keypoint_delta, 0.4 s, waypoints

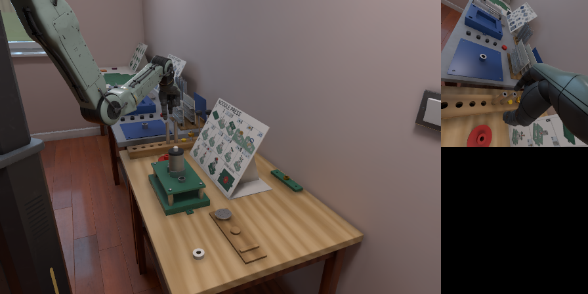R -228 438 1356, 0 100 -1, 12 1 99, 41, tips 19 15 149, 19 97 150, 8 53 89, -13 49 80. Base. Camera 1397, 1 40 91, 100 -3 0

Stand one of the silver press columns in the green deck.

R493522531500501508499500499t500499500i500500500m500500500r499500499 B500500500
